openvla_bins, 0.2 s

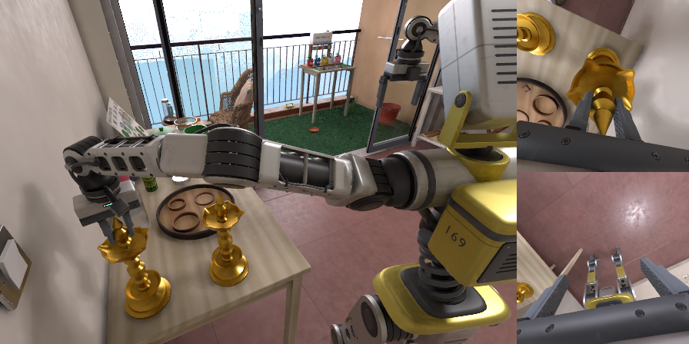R 446 -224 831, 2 84 54, 99 -9 9, 110. L -317 143 597, -1 83 56, -83 31 -46, 31. Base. Camera 689, -2 -84 -54

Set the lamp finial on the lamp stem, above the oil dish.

128 128 128 128 128 128 255 129 125 127 125 130 125 0 128 128 128
